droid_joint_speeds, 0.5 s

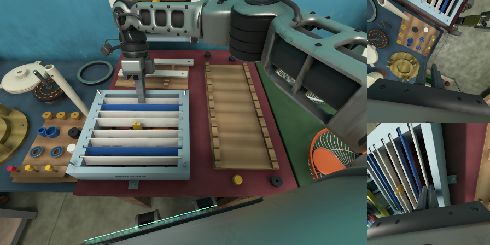R joints 83 -2 -97 48 -68 92 -28, 457 31 62, -41 9 -91, 88 -22 -42, 3. L joints 112 77 -84 115 -73 113 -49, 340 349 277, 0 0 -100, -100 0 0, 13. Torso joints 361. Base. Head -13 57. Camera 108 -16 440, 52 -12 -84, -23 -97 0

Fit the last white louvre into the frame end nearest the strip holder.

[0.01, 0.00, 0.01, -0.01, 0.01, 0.01, -0.01, 0.84, 0.00, 0.00, 0.00, 0.00, 0.00, 0.00, 0.00, 0.88, 0.000, 0.000, 0.000, 0.000, 0.00, 0.00]
